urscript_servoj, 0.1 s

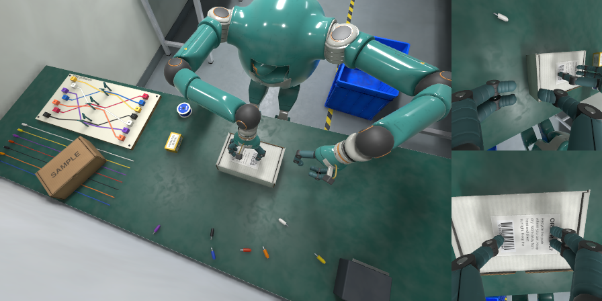R joints 126 37 -77 84 -86 91 -16, 541 23 86, 10 -2 -99, 1 -100 2, 75, tips 0 -46 145, 12 46 147, -12 46 146. L joints 109 85 -62 96 -64 79 -57, 554 228 154, 12 -43 -90, -14 -90 41, 30, tips 0 24 129, 12 -23 130, -12 -23 130. Torso joints 347. Base. Camera 814 133 824, -33 -24 -91, -35 93 -12
servoj([2.2061, 0.6379, -1.3500, 1.4604, -1.4987, 1.5858, -0.2727]) # right
rq_move(103) # right
set_thumb([0.000, -0.046, 0.145]) # right
set_index([0.012, 0.046, 0.147]) # right
set_middle([-0.012, 0.046, 0.146]) # right
servoj([1.9068, 1.4777, -1.0784, 1.6818, -1.1177, 1.3758, -0.9972]) # left
rq_move(194) # left
set_thumb([0.000, 0.024, 0.129]) # left
set_index([0.012, -0.023, 0.130]) # left
set_middle([-0.012, -0.023, 0.130]) # left
set_torso([0.347])
set_base([0.000, 0.000, 0.0000])

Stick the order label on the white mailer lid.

servoj([2.2330, 0.7027, -1.3186, 1.5063, -1.4703, 1.6164, -0.2789]) # right
rq_move(100) # right
set_thumb([0.000, -0.047, 0.145]) # right
set_middle([-0.012, 0.045, 0.147]) # right
servoj([1.9092, 1.4784, -1.0776, 1.6849, -1.1181, 1.3771, -0.9936]) # left
set_middle([-0.012, -0.023, 0.131]) # left
set_base([0.000, 0.000, -0.0002])
